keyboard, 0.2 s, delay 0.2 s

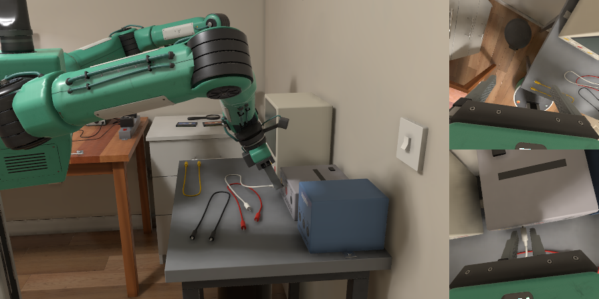R 128 416 1007, 45 89 2, 6 -1 -100, 24. L -27 218 1420, 0 100 0, 33 0 -94, 110. Base. Camera 470, -1 30 95, 100 2 0

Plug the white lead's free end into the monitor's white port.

R> a7 r10 s1 e4
